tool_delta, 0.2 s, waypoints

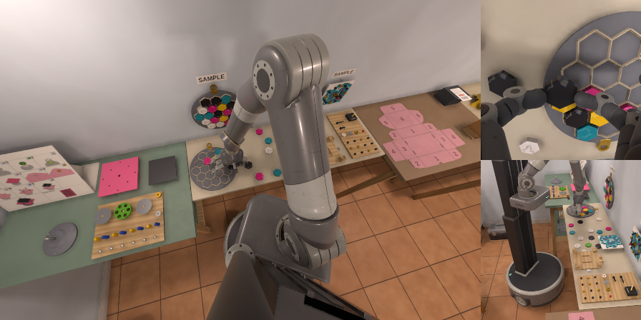R -47 821 360, -5 100 -2, -99 -5 -16, 36, tips 0 -31 158, 30 111 167, 0 28 160, -30 112 167. Base. Head 19 64. Camera 877, 0 90 43, 100 0 0

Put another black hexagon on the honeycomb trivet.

R507524509499500493485t500501500i500501500m500498498r500500500 E500500
